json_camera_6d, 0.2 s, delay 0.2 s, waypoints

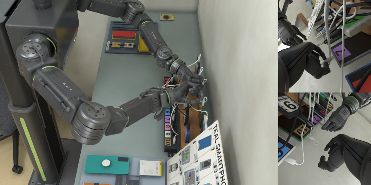R 228 19 1218, 96 26 -6, 22 -69 69, 9, tips 14 24 90, 15 55 91, 5 36 63, -8 34 56, -18 33 50. L 262 -33 1337, 97 23 5, 12 -67 73, 1, tips 14 -28 91, 17 -47 93, 6 -38 53, -8 -36 47, -19 -35 43. Base. Camera 1109, 0 -71 -71
{"right": {"position": [0.228, 0.019, 1.218], "rotation": [-0.140, 0.679, 0.721, 0.223, -0.687, 0.691], "gripper": 0.009, "thumb": [0.014, 0.024, 0.090], "index": [0.015, 0.055, 0.091], "middle": [0.005, 0.036, 0.063], "ring": [-0.008, 0.034, 0.056], "little": [-0.018, 0.033, 0.050]}, "left": {"position": [0.262, -0.033, 1.337], "rotation": [-0.202, 0.705, 0.680, 0.120, -0.672, 0.731], "gripper": 0.001, "thumb": [0.014, -0.028, 0.091], "index": [0.017, -0.047, 0.093], "middle": [0.006, -0.038, 0.053], "ring": [-0.008, -0.036, 0.047], "little": [-0.019, -0.035, 0.043]}, "base": [0.000, 0.000, 0.000]}

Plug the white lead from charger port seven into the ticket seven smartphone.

{"right": {"position": [0.228, 0.019, 1.218], "rotation": [-0.146, 0.679, 0.720, 0.221, -0.687, 0.693], "gripper": 0.009, "thumb": [0.014, 0.024, 0.091], "index": [0.014, 0.055, 0.092], "middle": [0.005, 0.037, 0.062], "ring": [-0.008, 0.034, 0.055], "little": [-0.018, 0.033, 0.049]}, "left": {"position": [0.261, -0.032, 1.338], "rotation": [-0.203, 0.702, 0.683, 0.137, -0.670, 0.729], "gripper": 0.001, "thumb": [0.015, -0.036, 0.087], "index": [0.017, -0.039, 0.088], "middle": [0.006, -0.038, 0.053], "ring": [-0.008, -0.036, 0.047], "little": [-0.018, -0.035, 0.043]}, "base": [0.000, 0.001, 0.000]}
